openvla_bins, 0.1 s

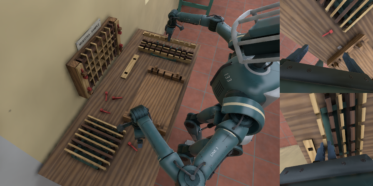R 236 -433 1492, -1 58 81, -36 75 -55, 9. L -6 205 923, -1 58 81, -12 -81 58, 110. Base. Camera 1039, 1 -59 -81

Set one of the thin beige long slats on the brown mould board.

128 123 107 128 124 122 0 128 128 128 128 128 128 255 128 128 128
